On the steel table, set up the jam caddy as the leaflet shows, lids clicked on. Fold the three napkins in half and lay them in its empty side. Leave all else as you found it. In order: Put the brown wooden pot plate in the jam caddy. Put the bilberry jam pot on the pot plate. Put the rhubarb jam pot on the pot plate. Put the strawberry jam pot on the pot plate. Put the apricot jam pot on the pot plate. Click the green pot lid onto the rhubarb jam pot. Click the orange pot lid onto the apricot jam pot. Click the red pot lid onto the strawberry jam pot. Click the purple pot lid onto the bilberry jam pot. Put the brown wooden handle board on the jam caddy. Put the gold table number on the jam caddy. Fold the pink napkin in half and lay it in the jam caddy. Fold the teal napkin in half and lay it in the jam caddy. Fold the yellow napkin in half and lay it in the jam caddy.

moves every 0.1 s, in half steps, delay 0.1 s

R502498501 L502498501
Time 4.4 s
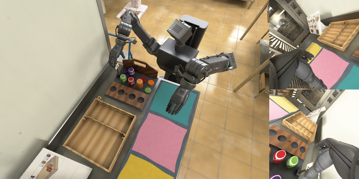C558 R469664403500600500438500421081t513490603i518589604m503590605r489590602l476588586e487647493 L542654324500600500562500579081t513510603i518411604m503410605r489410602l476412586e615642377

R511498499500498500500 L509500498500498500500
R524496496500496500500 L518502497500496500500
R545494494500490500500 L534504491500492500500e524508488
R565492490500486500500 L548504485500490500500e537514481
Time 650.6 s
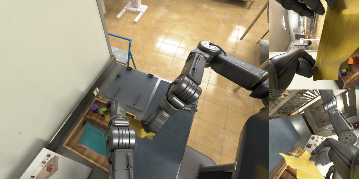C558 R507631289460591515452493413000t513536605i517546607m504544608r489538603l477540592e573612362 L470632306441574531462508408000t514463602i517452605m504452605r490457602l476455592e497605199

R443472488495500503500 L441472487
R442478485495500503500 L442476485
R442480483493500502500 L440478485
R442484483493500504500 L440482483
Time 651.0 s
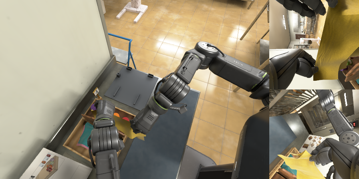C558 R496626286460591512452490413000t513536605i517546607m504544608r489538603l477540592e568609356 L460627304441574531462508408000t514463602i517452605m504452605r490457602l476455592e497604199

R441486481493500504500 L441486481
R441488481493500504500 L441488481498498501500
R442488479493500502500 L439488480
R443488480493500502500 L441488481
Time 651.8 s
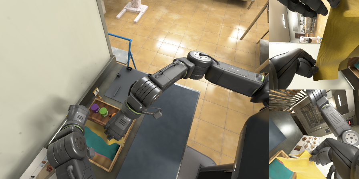C558 R475623280458591504452482414000t513536605i517546607m504544607r489538603l477540592e558609342 L438623297441575530463507408000t514463602i517452605m504452605r490457602l476455592e496605205

R442490479495500503500 L441490481
R442490479493500502500 L442490479498500501500
R445490480493500504500 L443488480
R451492482 L451488484
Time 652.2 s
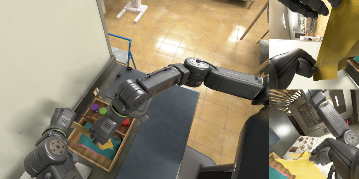C558 R464622276457590501453478414000t513536605i517546607m504544607r489538603l477540592e553608331 L427622293441575529462507408000t514463602i517452605m504452605r490457602l476455592e496605211

R458492486495500503500e488454449 L458490486
R470494489e491452458 L469492491
R479492494497502503500e496464470 L479494492
R490494497 L490496497
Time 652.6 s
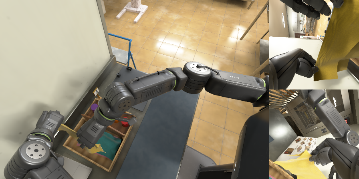C558 R456621273457590498454476415000t513536605i517546607m504544607r489538603l477540592e551601324 L420621290441575529462506408000t514463602i517452605m504452604r490457602l476455592e496603218

hold
hold
hold
hold
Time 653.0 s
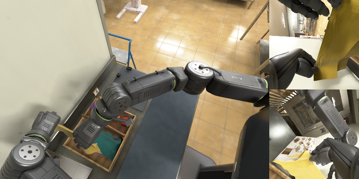C558 R455620273456590498453475415000t513536605i517546607m504544607r489538603l477540592e551601323 L418621290441575529462506408000t514463602i517452605m504452604r490457602l476455592e496603219

R506498500
hold
hold
hold
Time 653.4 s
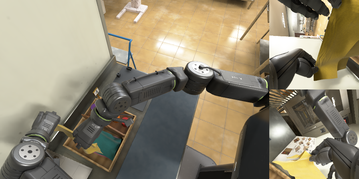C558 R455620273456590498453475415000t513536605i517546607m504544607r489538603l477540592e551601323 L418621290441575529462506408000t514463602i517452605m504452604r490457602l476455592e496603219

hold
hold
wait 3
R506504500e498508493 L506502502e501502511
R506514500e498518493 L506514502e501514511
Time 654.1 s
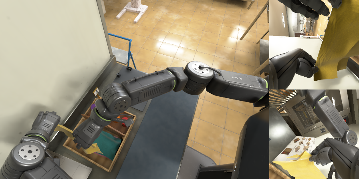C558 R455620273456590498453475415000t513536605i517546607m504544607r489538603l477540592e551601323 L418621290441575529462506408000t514463602i517452605m504452604r490457602l476455592e496603219

R506530502e498532493 L506528502e501528511
R506544502e498546493 L506542502e501544511
R506556502e497558495 L506556502e501556511
R506566502e499566498 L506568502e500564508
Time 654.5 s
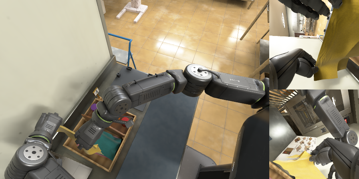C558 R455626273456590498453475415000t513536605i517546607m504544607r489538603l477540592e551608322 L418626290441575529462506408000t514463602i517452605m504452604r490457602l476455592e496609219

R506566500e499566498 L506568502e500564508
R506564500e499564496 L506564500e500562508
R506558500e497562495 L506556500e501560511
R506558502e499562496 L506556500e501560511
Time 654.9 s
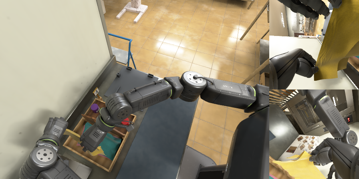C558 R455636273456590498453475415000t513536605i517546607m504544607r489538603l477540592e551616323 L418637290441575529462506408000t514463602i517452605m504452604r490457602l476455592e496618219

R506556502e497560495 L506556502e501558513
R506558502e499560496 L506556502e501558511
R506558502e499560496 L506556502e501558511
R506556500e499560496 L506556502e501558511
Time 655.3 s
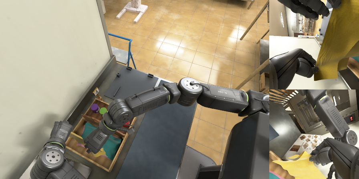C558 R455648273456590498453475415000t513536605i517546607m504544607r489538603l477540592e551629323 L418648290441575529462506408000t514463602i517452605m504452604r490457602l476455592e496630219

R506556500e497560495 L506556502e501558511
R506554500e498560493 L506554502e501558511
R506554502e498558493 L506552502e501556511
R506546502e498554493 L506546502e501552513
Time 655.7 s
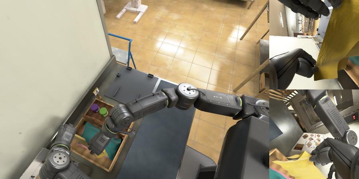C558 R455658273456590498453475415000t513536605i517546607m504544607r489538603l477540592e551639323 L418658290441575529463506407000t514463602i517452605m504452604r490457602l476455592e496640219

R506536502e498544491 L506536502e501544513
R506520500e500530494 L506520502
hold
hold
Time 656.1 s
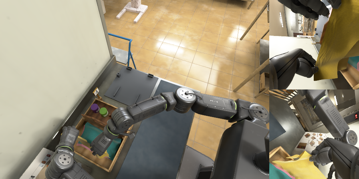C558 R455664273456590498453475415000t513536605i517546607m504544607r489538603l477540592e551644322 L418664290441575529462506408000t514463602i517452605m504452604r490457602l476455592e496646219

hold
hold
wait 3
R505502497498500499500 L504504499498500499500
R504506495496500501500 L501508496496500501500
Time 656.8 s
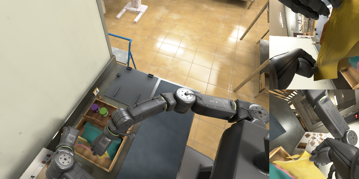C558 R455664273456590498453475415000t513536605i517546607m504544607r489538603l477540592e551645322 L418664290441575529462506408000t514463602i517452605m504452604r490457602l476455592e496646219

R501512490494500500500e496504491 L500514494494500500500
R499516487491500502500e496506493 L498518491491500502500
R499520487491500504500e497508497 L496522491489498501500
R501522488491500504500e496512499 L498522491489498503500
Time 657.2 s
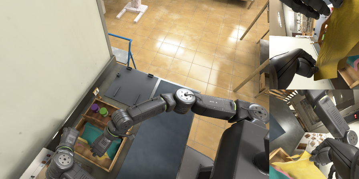C558 R454666271455589494453471416000t513536605i517546606m504544607r489538603l477540592e551645322 L417666289441576526462503407000t514463602i517452605m504452604r490457602l476455592e496646220

R506522495498500499500 L502520501493500502500
R510518503507500496500 L506518508500500500500
R513514512514500494500 L510516515505500497500
R515510519516500494500 L515512521509500498500
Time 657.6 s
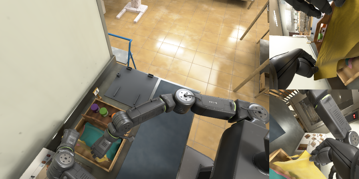C558 R454669270455589493453470417000t513536605i517546606m504544607r489538603l477540592e551646322 L417670288440576524462499407000t514463602i517452605m504452604r490457602l476455592e496647221

R517510521517500492500 L516510523509500498500
R519510522517500492500 L516510525509500498500
R517512521519500493500 L516512525509500498500
R517514521518500495500 L516516523509500498500
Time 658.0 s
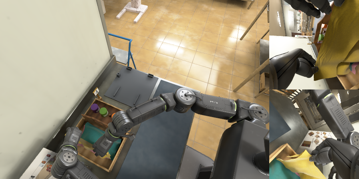C558 R456672274459591503452482414000t513536605i517546606m504544608r489538603l477540592e551644323 L419672292441576528462505407000t514463602i517452605m504452604r490457602l476455592e496650220

R515516521516500494500 L514518523509500498500
R515518519514500494500e502490501 L513520520509498498500
R515522519514500494500e502492501 L514522523509500498500
R515522519514502496500e501498504 L515524521507500498500
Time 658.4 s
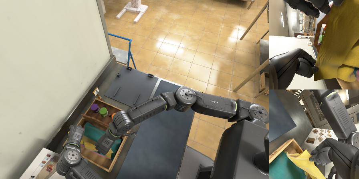C558 R458675278462592512452491413000t513536605i517546607m504544608r489538603l477540592e552642324 L420676296442575531463510408000t514463602i517452605m504452604r490457602l476455592e496653219

R515524519512502495500 L515522521507500498500
R516522517512500495500 L513522520506500500500
R514520517512500495500 L511520518506500500500
R513518514511500497500 L510516515
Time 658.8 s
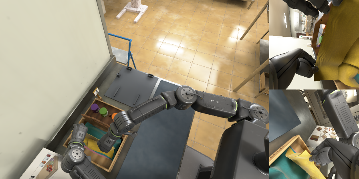C558 R459679281464592518452499412000t513536605i517546607m504544608r489538603l477540592e552643325 L422680299443575535463514408000t514463602i517452605m504452604r490457602l476455592e496656219

R512514510 L511512513504500499500
R510510507505500497500 L509508511
hold
hold
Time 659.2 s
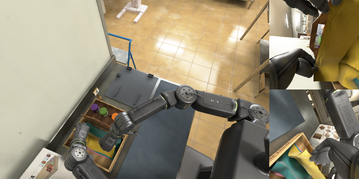C558 R460681283466591523452503412000t513536605i517546607m504544608r489538603l477540592e552643326 L423682301444574536463516409000t514463602i517452605m504452604r490457602l476455592e496658220

hold
hold
hold
hold
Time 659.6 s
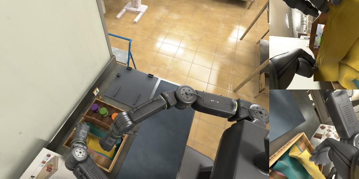C558 R460682283466591523452504412000t513536605i517546607m504544608r489538603l477540592e552643326 L423682301444574536463516409000t514463602i517452605m504452604r490457602l476455592e496658220

R505494497498500501500 L502494499
R502488494495500503500 L499490496498498501500
R499482489493500504500 L497484489495498503500
R498478485491500504500 L496478486494500505500
R495474480488500505500 L495474482493500504500
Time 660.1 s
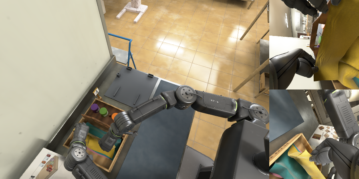C558 R459679282465591520452500412000t513536605i517546607m504544608r489538603l477540592e552643325 L422680300443574535463514408000t514463602i517452605m504452604r490457602l476455592e496657219

R493470479486500506500 L493470481493500504500
R494470477484500506500 L492470479491500504500
R494470477484500506500 L492470479491500504500
R494470477484500506500 L492470479490500505500
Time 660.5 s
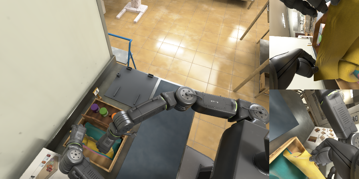C558 R457675278462592512452491413000t513536605i517546607m504544608r489538603l477540592e552643323 L420676296441575531462509408000t514463602i517452605m504452604r490457602l476455592e496653220

R492470477484500506500 L492472479490498505500
R492472477483500508500 L490472478490498507500
R492476477481500509500 L492476479485500508500
R494478477481500509500 L492478479485500510500
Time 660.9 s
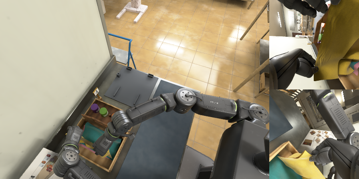C558 R455670274458591503453481414000t513536605i517546606m504544608r489538603l477540592e551644321 L418672292439574527462502407000t514463602i517452605m504452604r490457602l476455592e496650220

R492480477481500509500 L492480479483500510500
R492480477481500509500e496504486 L492480479483500510500
R492480477481500509500e498502487 L492482479483500510500
R493482479483502510500e496502491 L492484483485500510500
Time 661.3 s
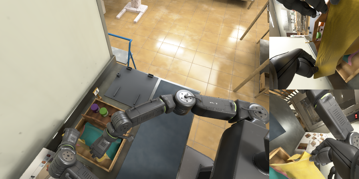C558 R452667269454588493454469417000t513536605i517546606m504544608r489538603l477540592e551645320 L416669288435573520462491408000t514463602i517452605m504452604r490457602l476455592e496646222

R495486482485502508500e495504488 L494486486487498509500
R498488485488500505500e498502487 L497488489490500507500
R501490490491500504500i499484494e498502491 L498492491492500506500
Re496500493
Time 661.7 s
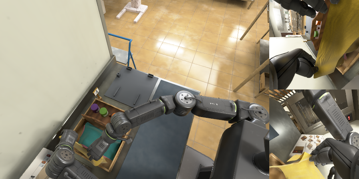C558 R451665267451586487455462419000t513536605i517545606m504544608r489538603l477540592e550645319 L414667285432572515462484409000t514463602i517452605m504452604r490457602l476455592e496644222

R505496497
hold
hold
hold
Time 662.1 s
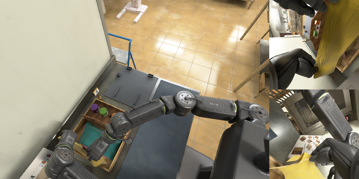C558 R451665266450586486455460420000t512535605i516545606m504544608r489538603l477540592e550644319 L414667285431571514463482409000t514463602i517452605m504452604r490457602l476455592e496644223

hold
hold
hold
hold
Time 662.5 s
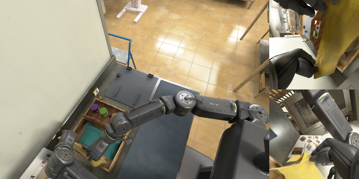C558 R451665266450586486455460420000t512535605i516545606m504544608r489538603l477540592e550644319 L414667285431571514463482409000t514463602i517452605m504452604r490457602l476455592e496644223

hold
hold
hold
hold
